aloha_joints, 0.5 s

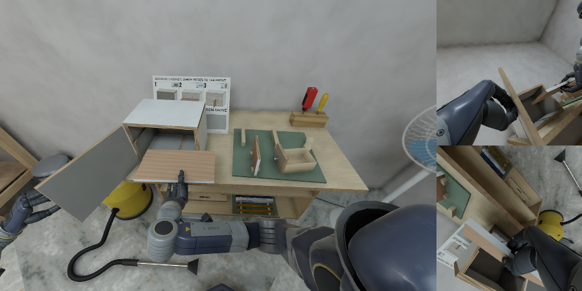R joints 2 29 -73 98 -39 -99 -103, 491 -30 116, 94 -26 22, 21 -7 -97, 5, tips 15 35 124, 21 53 125, 4 57 125, -12 57 121, -27 59 108. L joints 56 66 -118 25 30 103 59, 536 339 114, 41 -86 -29, -13 26 -96, 7, tips 20 -35 123, 20 -55 125, 4 -59 127, -12 -50 122, -28 -52 109. Torso joints 581. Base. Head -20 43. Camera 111 -27 598, 69 -25 -68, -34 -94 0
[0.971, 1.149, -2.053, 0.435, 0.521, 1.806, 1.037, 0.08, 0.020, -0.035, 0.123, 0.020, -0.055, 0.125, 0.004, -0.059, 0.127, -0.012, -0.050, 0.122, -0.028, -0.052, 0.109, 0.031, 0.511, -1.274, 1.705, -0.672, -1.726, -1.802, 0.05, 0.015, 0.035, 0.124, 0.021, 0.053, 0.125, 0.004, 0.057, 0.125, -0.012, 0.057, 0.121, -0.027, 0.059, 0.108, 0.581, 0.000, 0.000, 0.000, -0.349, 0.749]

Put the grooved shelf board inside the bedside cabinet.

[0.970, 1.149, -2.053, 0.438, 0.518, 1.802, 1.027, 0.00, 0.013, -0.045, 0.119, 0.020, -0.049, 0.123, 0.005, -0.051, 0.123, -0.012, -0.050, 0.122, -0.028, -0.052, 0.109, -0.423, 0.810, -1.012, 1.207, -0.505, -1.806, -1.593, 0.00, 0.017, 0.055, 0.116, 0.020, 0.045, 0.122, 0.004, 0.048, 0.121, -0.012, 0.055, 0.120, -0.028, 0.059, 0.109, 0.581, 0.000, 0.000, 0.000, -0.349, 0.749]
